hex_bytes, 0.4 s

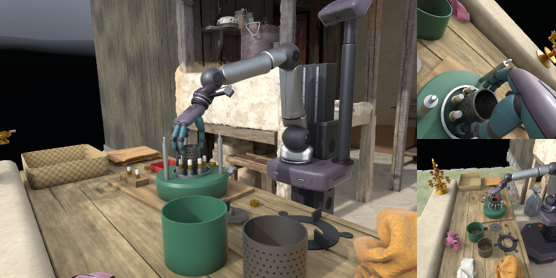R -62 193 869, -1 100 0, -73 0 -68, 66, tips 15 6 124, 24 87 126, 6 87 125, -10 40 66, -21 39 60. Base. Camera 347, -1 19 98, 100 4 0

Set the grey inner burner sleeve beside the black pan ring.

7FC80781780080080070780782F80C8007A5800800790800800800800800800800800800800
